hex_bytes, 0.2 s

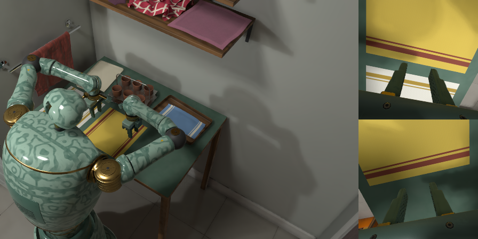R -125 1368 1101, 0 100 0, 53 0 85, 40. L -331 1373 1229, 0 100 1, -53 1 -85, 40. Base. Camera 1455, 6 75 66, 100 -8 0

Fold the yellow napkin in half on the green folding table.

8147FD8A6800800800A387E480D893800800800A38800800800
